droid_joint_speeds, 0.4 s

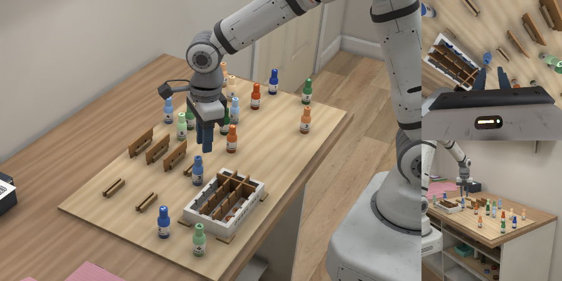R joints -21 18 112 1 50 -33, 492 168 112, -1 0 -100, 81 -59 -1, 26. Torso joints 405. Camera -103 1093 894, 43 -69 -58, -84 -55 3

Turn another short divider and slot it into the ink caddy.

[0.10, 0.21, -0.32, 0.00, 0.12, -0.81, 0.76, 0.000]
